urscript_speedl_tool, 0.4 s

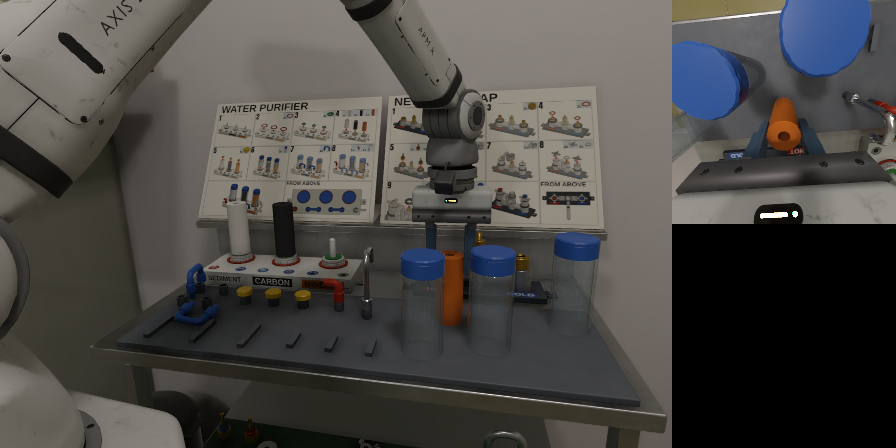R 165 240 644, 0 100 1, -97 0 26, 41. Camera 343, -1 25 97, 100 4 0

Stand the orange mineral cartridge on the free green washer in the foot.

speedl(in_tool([-0.023, 0.031, -0.056, 0.00, 0.00, 0.00]), a=5)
rq_move(178)
